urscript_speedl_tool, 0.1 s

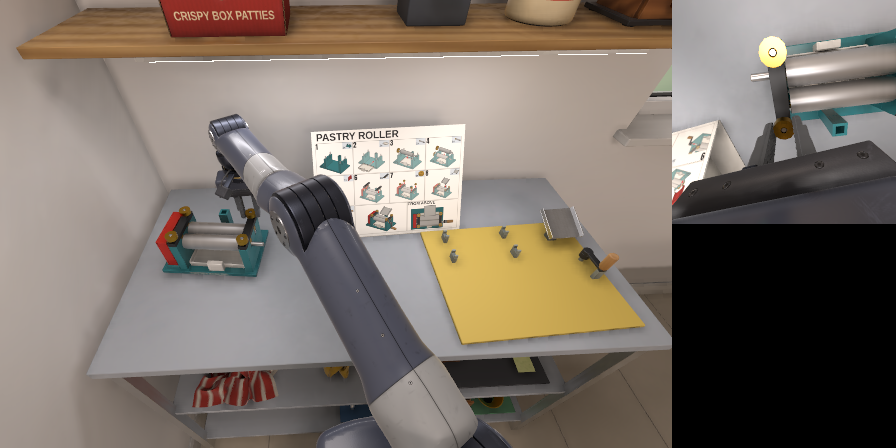R -219 584 604, 0 100 0, -99 0 -11, 25. Base. Head -3 46. Camera 718, 0 72 69, 100 0 0

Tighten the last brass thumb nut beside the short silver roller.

speedl(in_tool([0.000, -0.003, -0.007, 0.02, 0.02, 0.34]), a=5)
rq_move(255)
set_base([0.000, 0.000, 0.00])
set_head([0.00, 0.00])
